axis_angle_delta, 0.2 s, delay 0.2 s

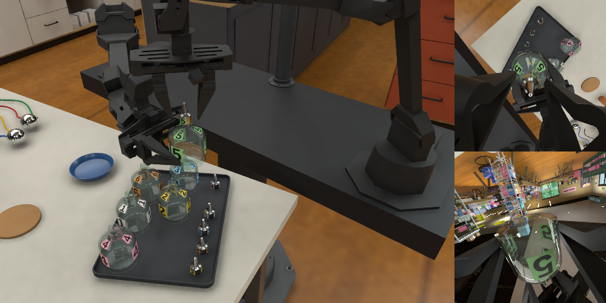R 426 191 188, 5 100 -1, -100 5 1, 63. L 427 188 265, 1 -2 -100, 78 -63 2, 40. Camera 788 572 564, -63 -51 -59, -63 78 0

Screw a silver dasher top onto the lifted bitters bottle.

right gripper: 5.7
left position: 0.0 0.0 0.0; rotation: -0.01 0.02 1.00 43.3
